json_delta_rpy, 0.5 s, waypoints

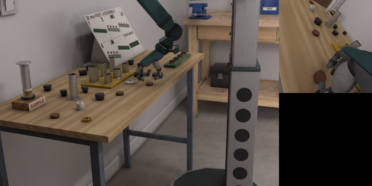R 300 100 17, 0 0 -100, 94 33 0, 25, tips 16 19 106, 16 75 108, 6 44 74. Base. Camera 8 1684 504, 20 -93 -32, -98 -20 -4

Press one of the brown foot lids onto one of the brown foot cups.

{"arm": {"position": {"x": -0.4, "y": 0.4, "z": -16.6}, "rotation": {"roll": -0.3, "pitch": -0.2, "yaw": -0.4}, "grip": 0.25, "thumb": {"thumb_x": 0.5, "thumb_y": 3.0, "thumb_z": 0.0}, "index": {"index_x": 0.5, "index_y": -3.0, "index_z": 0.0}, "middle": {"middle_x": 0.0, "middle_y": -0.1, "middle_z": -0.7}}, "base": {"forward": 0.1, "left": 0.0, "turn_left": 0.0}}
